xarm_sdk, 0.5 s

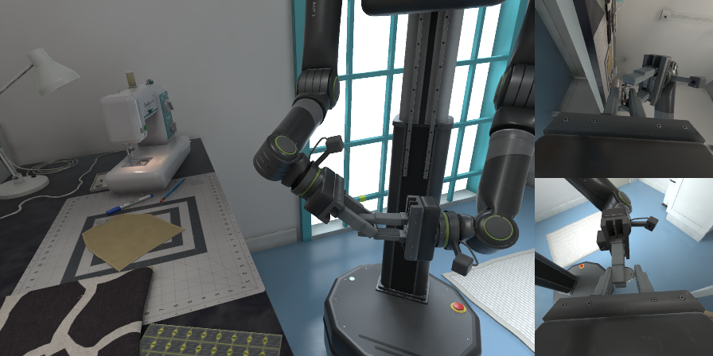R 437 -41 859, -21 76 -61, 96 26 -1, 37. L 430 -48 848, 26 -96 0, 0 0 100, 18. Camera 969 60 1193, -79 -46 -41, -47 88 -7
right.set_servo_cartesian([437.1, -40.5, 858.9, -179.3, -52.2, 104.6])
right.set_gripper_position(290)
left.set_servo_cartesian([430.1, -48.0, 848.3, 89.7, 0.0, 15.2])
left.set_gripper_position(137)

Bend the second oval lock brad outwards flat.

right.set_servo_cartesian([439.6, -40.0, 860.1, -179.8, -52.3, 104.8])
right.set_gripper_position(0)
left.set_servo_cartesian([427.5, -48.8, 847.7, 90.0, -0.1, 15.1])
left.set_gripper_position(59)
